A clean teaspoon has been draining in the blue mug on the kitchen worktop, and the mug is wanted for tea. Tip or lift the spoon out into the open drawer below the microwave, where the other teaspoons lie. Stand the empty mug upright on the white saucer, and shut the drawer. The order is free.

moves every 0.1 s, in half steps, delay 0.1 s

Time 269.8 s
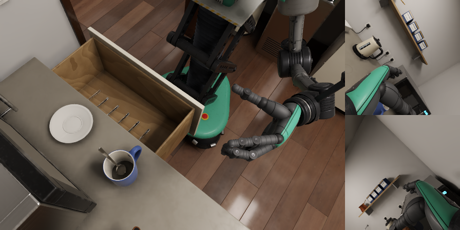C565 R435550378546497411413479455096t515488623i521606624m504606625r487607622l472604602e434629479 L532600297403483520519504598096t515512623i521394624m504394625r487393622l472396602e606661376

hold
L496504501501498499500
L490510502501494496500
L482520502503488491500
L472530503504484487500
L460540506505478483500
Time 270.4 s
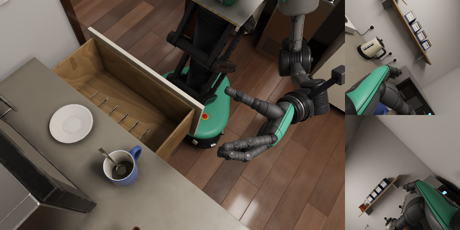C565 R435550378546497411413479455096t515488623i521606624m504606625r487607622l472604602e434629479 L528605297401489511511501599096t515512623i521394624m504394625r487393622l472396602e607662378

L452550506507474479500
L449552506507470479500
L449554506508470477500
L448552508507470476500e435520529
L448552508507470476500e449514520
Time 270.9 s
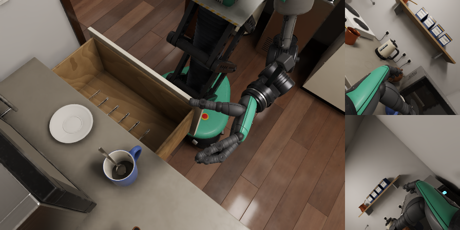C565 R435550378546497411413479455096t515488623i521606624m504606625r487607622l472604602e434629479 L515620298402509485484494599096t515512623i521394624m504394625r487393622l472396602e596667386

L449552506507468476500e462506510
L451552505508468477500e465504502
L451552508508470477500e465500493
L451554508507470476500e464496485
L449552506507470476500e461492474
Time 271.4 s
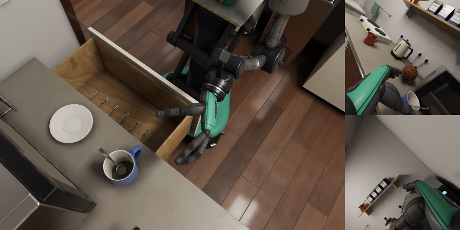C565 R435550378546497411413479455096t515488623i521606624m504606625r487607622l472604602e434629479 L501635300414532460456494590096t515512623i521394624m504394625r487393622l472396602e586667386

L448552505508470477500e459486465
L451550502507472479500e458482457
L455544501505476480500e461478454
L463536498505482486500e471478455
L472524492503490491500e482478461
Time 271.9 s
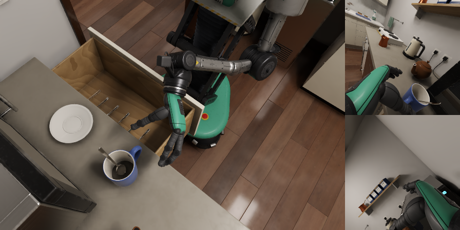C565 R435550378546497411413479455096t515488623i521606624m504606625r487607622l472604602e434629479 L489648300433548443435499576096t515512623i521394624m504394625r487393622l472396602e576663375

L486514492501496496500e493486473
L496506496
hold
hold
L497500500
L489508492
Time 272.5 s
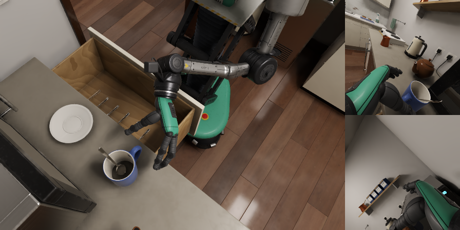C565 R435550378546497411413479455096t515488623i521606624m504606625r487607622l472604602e434629479 L487650299435550442434500575096t515512623i521394624m504394625r487393622l472396602e575661372

L474516481e487486479
L459530465e477474466
L448540455e468468464
L454534461e468470466
L467524471e474478478
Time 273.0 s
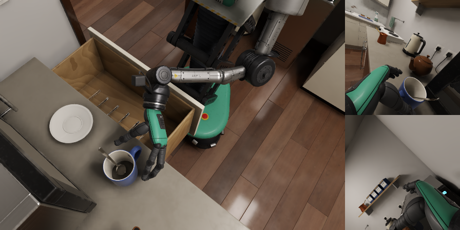C565 R435550378546497411413479455096t515488623i521606624m504606625r487607622l472604602e434629479 L477657291435549442434500575096t515512623i521394624m504394625r487393622l472396602e568655364

R501498501 L480516483e481488490
L490508493
L497502497501500499500
hold
L500500500500500500500
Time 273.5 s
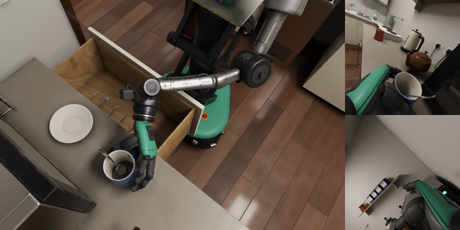C565 R435550378546497411413479455096t515488623i521606624m504606625r487607622l472604602e434629479 L473660287435550443434500575096t515512623i521394624m504394625r487393622l472396602e565653363

hold
Lt500498501i500502501m500503500r500503500l500502501
Lt500492501i500508501m500508500r500508500l500506503
Lt500489501i500511501m500512500r500512500l500508504
Lt500487500i500512500m500512500r500512500
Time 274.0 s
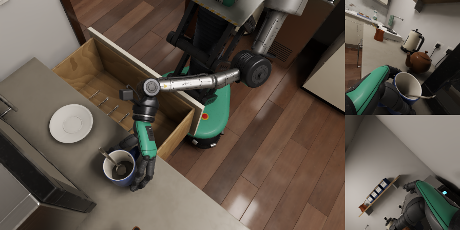C565 R435550378546497411413479455096t515488623i521606624m504606625r487607622l472604602e434629479 L473661287435550443434500575091t515506624i521401626m504400625r488399622l472400604e565653363

Lt500497500i500511500m500512500r500512500l500505502
Lt500503500i500512500m500512500r500512500l501507503
Lt500491501i500502500m500501500r500505500l501507503
Lt501469499i500505500m500501500
Lt502453494i500511500m500503499r500501500
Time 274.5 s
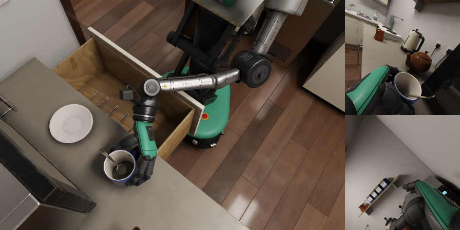C565 R435550378546497411413479455096t515488623i521606624m504606625r487607622l472604602e434629479 L473661287435550443434500575073t515500624i521413625m504411625r487414622l473410609e565653363

Lt503455492i499520499m500511499r500508500
L501498499i499524498m500515498l500501500
L501496499t501459492l499502500
L500492500r501509500
L500480500
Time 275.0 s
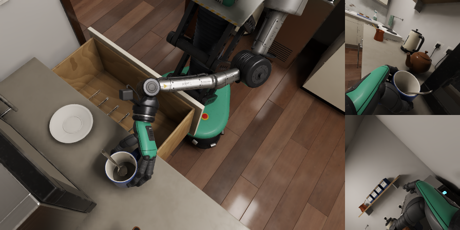C565 R435550378546497411413479455096t515488623i521606624m504606625r487607622l472604602e434629479 L473660287435550443434500575069t516494625i520411625m503409625r487411622l473414610e565653363

L500468500
L501464501
L500466503
L500478503
hold
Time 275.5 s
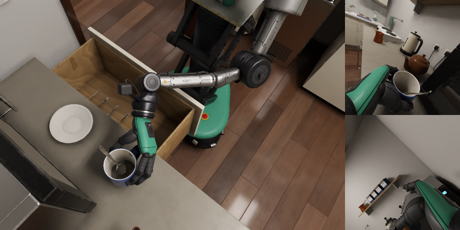C565 R435550378546497411413479455096t515488623i521606624m504606625r487607622l472604602e434629479 L473653287435550443434500575069t516494625i520411625m503409625r487411622l472414609e564652362

hold
L503482506501502496500
L507468513504506490500t500458491
L510466524510512481500
L513476532514518474500e514492483
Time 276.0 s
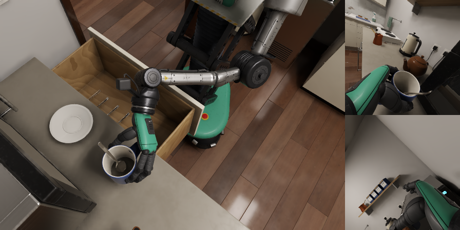C565 R435550378546497411413479455096t515488623i521606624m504606625r487607622l472604602e434629479 L474649289436555446436502577069t515494625i520411625m503409625r487411622l472414609e565651361

L515484537514522472500e517490483
L515494537514522472500e513492487
L513500538514522472500
L513506538512522470500
L512508537512522470500
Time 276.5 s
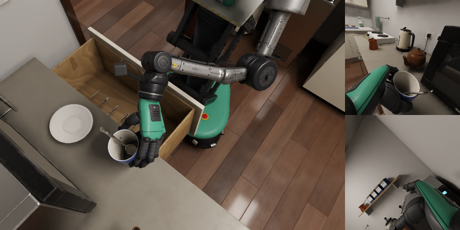C565 R435550378546497411413479455096t515488623i521606624m504606625r487607622l472604602e434629479 L478648300445576466454505588069t515494624i520411625m503409625r487411622l472414609e568649358

L512512537512524470500
L510516538511524472500
L510518538512524473500
L512520537512524473500
L512522537511524472500
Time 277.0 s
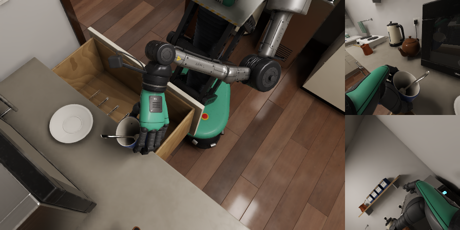C565 R435550378546497411413479455096t515488623i521606624m504606625r487607622l472604602e434629479 L481653311462591486476505597069t515494624i521411625m503409625r487411622l472414609e570649356

L509526537511524472500
L509528537511524472500
L510530535511526472500
L509532534510526473500e503494491
L508534535511526474500
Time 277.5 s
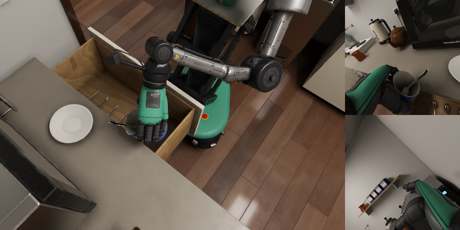C565 R435550378546497411413479455096t515488623i521606624m504606625r487607622l472604602e434629479 L485662321486599502500498600069t515494624i521411625m503409625r487411622l472414609e570648355

L508534535511526474500
L509536534510526473500
L508538532510526473500
L506540531510528473500
L506540531510528476500
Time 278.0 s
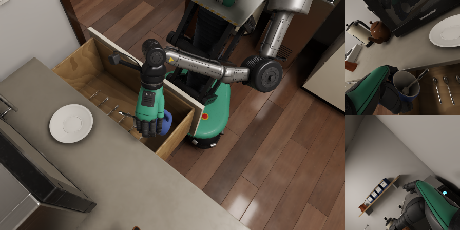C565 R435550378546497411413479455096t515488623i521606624m504606625r487607622l472604602e434629479 L488673331512599511523486596069t515494624i521411625m503409625r487411622l472414609e569648356

L507542530510526476500
L507544530508526474500
L506546528508528474500
L506546525508528474500
L506544523508526474500
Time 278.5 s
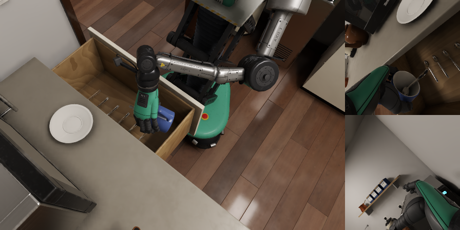C565 R435550378546497411413479455096t515488623i521606624m504606625r487607622l472604602e434629479 L491686339538591513542471586069t515494624i521411625m503409625r487411622l472414609e567648357

L505544521508526474500t500459492m502514499
L506546520508526472500
L506546517505524472500
L504544515505522472500
L504542513504522470500
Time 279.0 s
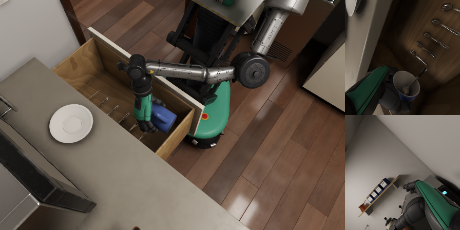C565 R435550378546497411413479455096t515488623i521606624m504606625r487607622l472604602e434629479 L494698344563577506551452572069t515494624i521411625m505409625r487411622l472414609e560648360

L504538510501520467500
L502534507498518467500
L500528506494514466500
L499524504488510466500
L497518506484506468500e430470541
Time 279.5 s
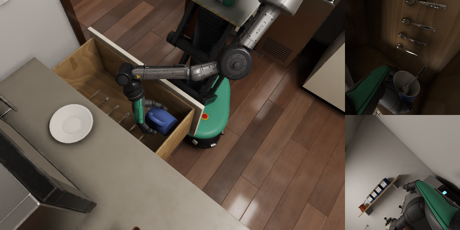C565 R435550378546497411413479455096t515488623i521606624m504606625r487607622l472604602e434629479 L495707345585553494544438565069t515494624i521411625m505409625r487411622l472414609e545644367

L494512506483504469500e424462549
L493504504483502478500e436468555
L496500504486502486500e454480550
hold
hold
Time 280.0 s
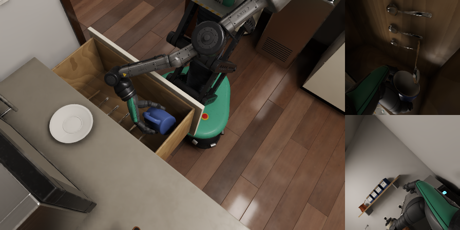C565 R435550378546497411413479455096t515488623i521606624m504606625r487607622l472604602e434629479 L494709346594532485532439572069t515494624i521411625m505409625r487411622l472414609e531637379

hold
hold
hold
L497488500500498503500
L496476501502498507500
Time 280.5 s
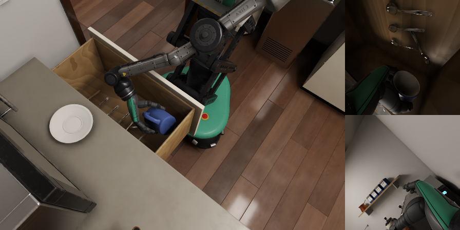C565 R435550378546497411413479455096t515488623i521606624m504606625r487607622l472604602e434629479 L494709346593533485533439572069t515494624i521411625m505409625r487411622l472414609e532638378

L496468501506496514500e536496437
L494464500510494521500e540488430
L493462499513492527500e543484430
L490460502516490532500t501459492m500515499r501509499e547486437
L489460503516490535500
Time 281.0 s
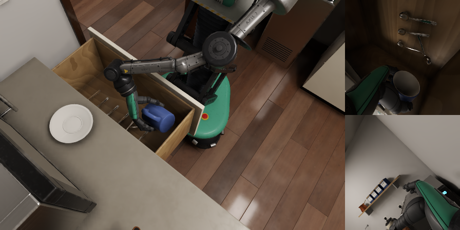C565 R435550378546497411413479455096t515488623i521606624m504606625r487607622l472604602e434629479 L492701346586551493541440569069t515494624i521411625m505409625r487411622l472414609e543636360

L486458500515490534500
L486460500515490534500
L484460499515492534500
L484460499516492532500
L482458499516490532500
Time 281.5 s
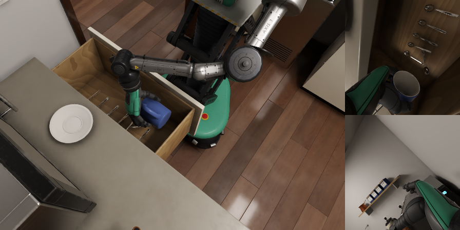C565 R435550378546497411413479455096t515488623i521606624m504606625r487607622l472604602e434629479 L487691347565576508555446564069t515494624i521411625m504409625r488411622l472414609e556636351

L480456500515490534500
L479454499515492534500
L476452496515492534500
L472448495516492535500
L466442492516492535500
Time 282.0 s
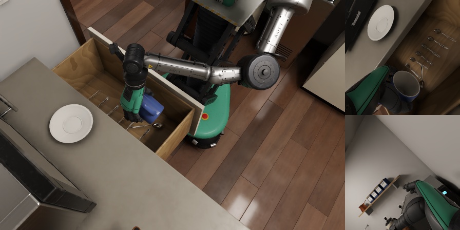C565 R435550378546497412413479455096t515488623i521606624m504606625r487607622l472604602e434629479 L480680347536590525565457562069t515494624i521411625m504409625r488411622l472414609e564637348

L462438491516492532500
L453434485516492532500e498490493
L445430480515492534500t502459492e491486494
L436428471516492535500
L430430466516492535500
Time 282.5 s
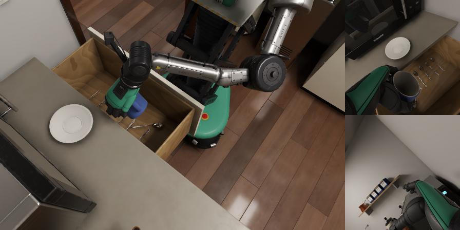C565 R435550378546497411413479455096t515488623i521606624m504606625r487607622l472604602e434629479 L466663343505591540573469561069t515494624i521411625m504409626r488411622l472414609e563634347

L430440460516492535500
L432450459516494535500
L437462458515494534500
L443474458515492534500
L450488460516492535500
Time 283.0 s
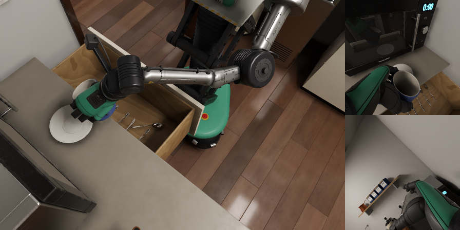C565 R435550378546497411413479455096t515488623i521606624m504606625r487607622l472604602e434629479 L446649333474580554577483562069t515494624i521411625m504409626r488411621l472414609e555632349

L454496464516494535500
L457506467516494535500
L461514468515492534500
L473524476513492527500
L483526483507494518500
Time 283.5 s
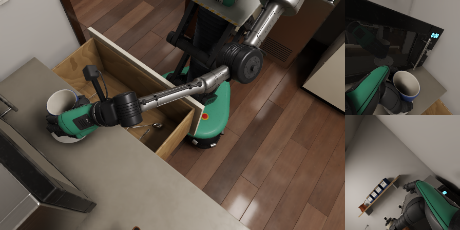C565 R435550378546497411413479455096t515488623i521606624m504606625r487607622l472604602e434629479 L434650324449559562576498565069t515494624i521411625m504409626r488411621l472414609e548633354

L491520492504498510500
L496510499
hold
hold
L503498500
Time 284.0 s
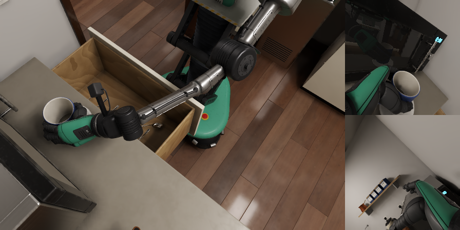C565 R435550378546497411413479455096t515488623i521606624m504606625r487607622l472604602e434629479 L431653323444553564575500566069t515494624i521411625m504409626r488411621l472414609e546633356

hold
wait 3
L501496501
hold
hold
hold
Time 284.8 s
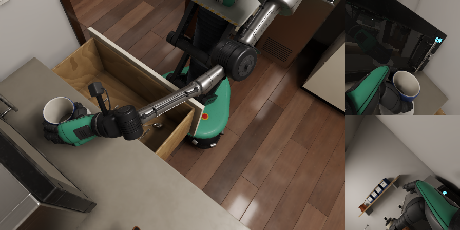C565 R435550378546497411413479455096t515488623i521606624m504606625r487607622l472604602e434629479 L432653323444553564575500566069t515494624i521411625m504409626r488411621l472414609e547633356

L496502510
L492508520500500503500
L495518517
L499526507
L500520503
L500512500
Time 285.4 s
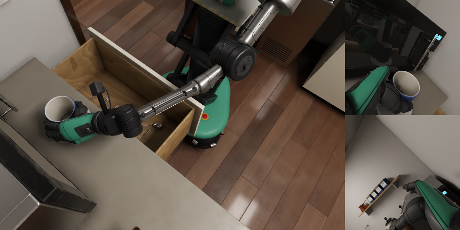C565 R435550378546497411413479455096t515488623i521606624m504606625r487607622l472604602e434629479 L430658326444553564575501566069t515494624i521411625m504409626r488411621l472414609e546635358

L500504500
hold
hold
hold
L501500499t501478498i500512500m500507499r501505500
Lt499500500i500501500m500501500r500501500
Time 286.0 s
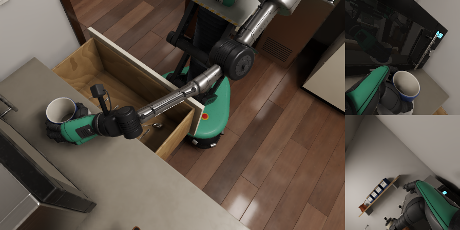C565 R435550378546497411413479455096t515488623i521606624m504606625r487607622l472604602e434629479 L430659326444553564575501566069t515495624i521411625m504409626r488411621l472414609e546635358

L504496499t500501500i500499500m500499500r500499500l500499500
L510490493t500501500i500498500m500498500r500498500l500498500
L520480480t501500500i500498500m500497500r500497500
L528466469t501501500i500497500m500497500r500497500l500499500
L540450456t500508500i500492500m500492500r500492500l500491496
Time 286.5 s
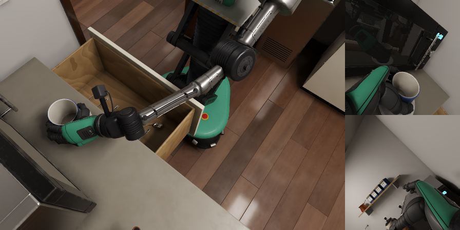C565 R435550378546497411413479455096t515488623i521606624m504606625r487607622l472604602e434629479 L433656323444553564575501566077t515499624i521408625m504406625r487409622l472411609e548635356

L550436446t500514499i500486499m500488500r500490500l501489496
L547434448t500511499i500490499r500491500l500489495
L538440461t500504500i500497500m500496500r500494500
L524454476m500501500l500496498
L514468486l500498499
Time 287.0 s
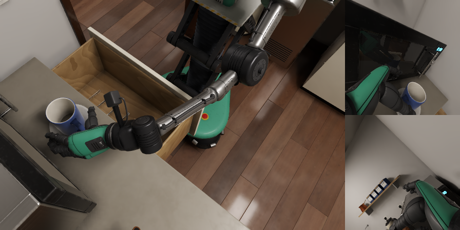C565 R435550378546497411413479455096t515488623i521606624m504606625r487607622l472604602e434629479 L444641310444553564575501566096t515511623i521396625m504394626r487396622l472398604e553630349

hold
L503494497
hold
L500500500
L504502504t500493501i500505501m500502500r500502500l500502501e510504496
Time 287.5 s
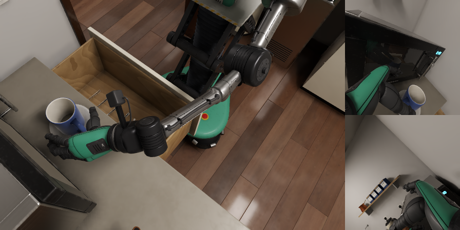C565 R435550378546497411413479455096t515488623i521606624m504606625r487607622l472604602e434629479 L445638309444553564575501566096t515511623i521396625m504396626r487396622l472397603e554629348

L530504524489508500500t500488501i500511501m500508500r500508500l500506503
L560508547476514499500t500485501i500513501m500511500r500512500l500508504
L577510564470518499500t500488500i500511500m500511500r500512500
L584512571470520499500t500488500i500510500m500511500r500512500l500507503
L584516574470522499500t500486500i500509500m500512500r500512500l500510502
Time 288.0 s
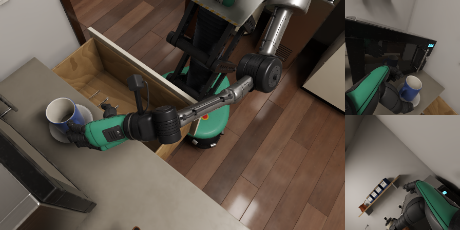C565 R435550378546497412413479455096t515488623i521606624m504606625r487607622l472604602e434629479 L458640319450564559581511557068t515493624i521412626m504408626r487409622l472405607e572641349

L583520575472522500500t500486500i500510500m500512500r500512500l500511502
L582522574473520502500t500489500i500510500m500512500r500512500l500511500
L582524574475520503500t500501500i500508500m500509500r500507500l500508500
L582528574473520505500t501492498i500506499m500503499r500505500l500508500
L580532575473520505500t500501500m500502500l500502500
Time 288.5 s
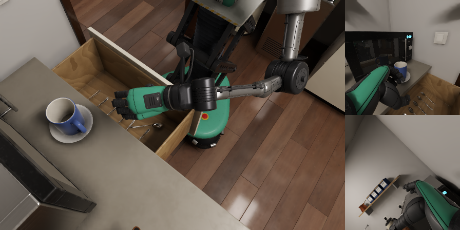C565 R435550378546497412413479455096t515488623i521606624m504606625r487607622l472604602e434629479 L481646338458577547589526537039t515480625i521426626m504426626r487426622l472422609e597650356

L576536574475520506500t500497500i500503500m500504500r500503500l500505500
L575540573476518507500t500491498i500507499m500504499l500503500
L573548571475518506500t500499500i500501500m500502500l500502500
L573552571475518506500t500493498i500504499m500503499l500501500
L569558567473518507500t499505501i500497500m500500501
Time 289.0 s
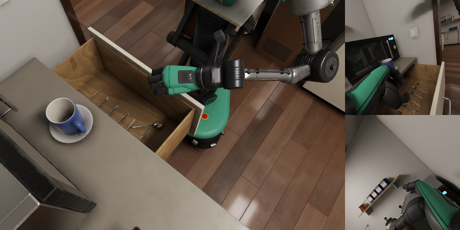C565 R435550378546497412413479455096t515488623i521606624m504606625r487607622l472604602e434629479 L502658357459585534591538515027t515473623i521432625m504430625r487429622l472427609e623649369

L567566563472518509500
L562574557472518509500i500497501
L556582554470518507500
L550590546469516506500
L544594538468516508500
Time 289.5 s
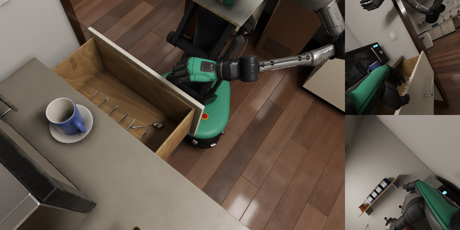C565 R435550378546497412413479455096t515488623i521606624m504606625r487607622l472604602e434629479 L519678373456588516588546489031t514476624i521430626m504430626r487430622l472428609e641641386

L536600526466516509500
L527606518465514508500
L517606505465512505500
L504600493466510503500
L487572476476506505500
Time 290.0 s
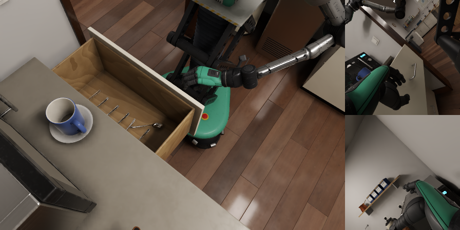C565 R435550378546497411413479455096t515488623i521606624m504606625r487607622l472604602e434629479 L526705377451587494582544464031t514476624i521430626m504430626r487430622l472428609e640646398

L470542462487498504500
L454518450497486506500
L443504439504478507500
L431496427506474508500
L423496419507472510500l496499500
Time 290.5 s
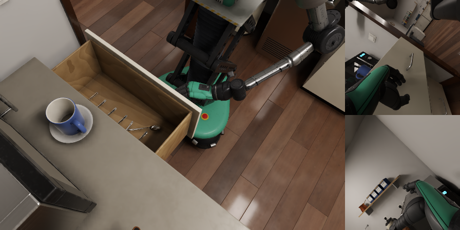C565 R435550378546497411413478455096t515488623i521606624m504606625r487607622l472604602e434629479 L515714365447584484583546469032t514476624i521430626m504430626r487430622l476428609e627657397

L422494416509470511500l495499500
L424494418509470511500l494498500
L425494419509472511500
L427492418507472513500l495498501
L428492419507472513500l495498501
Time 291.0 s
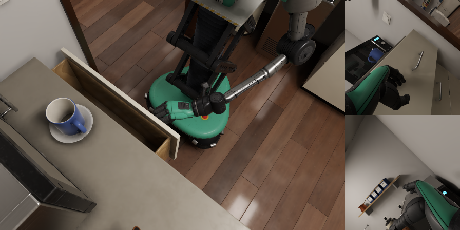C565 R435550378546497411413479455096t515488623i521606624m504606625r487607622l472604602e434629479 L493713342444580477582556495032t514477624i521430626m504430626r487430622l474428609e606666393

L431492419506474511500
L441492429504478510500l495498500
L454494444506482508500l495498500e446500475
L471496464503488506500l497498500e470496476
L484498479500492503500l498498500e484496485
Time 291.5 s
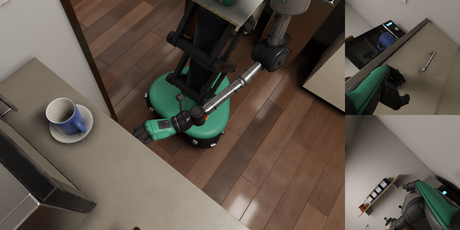C565 R435550378546497411413479455096t515488623i521606624m504606625r487607622l472604602e434629479 L477711325442576470576564514032t514477624i521430626m504430626r488432621l472431609e589668388

L488498480501496501500e487496487
Lr498495501l495493500e493496487
L494500483r498493501l495492501
L494500483r498491502l494491501
L496500485r497490502l494490501
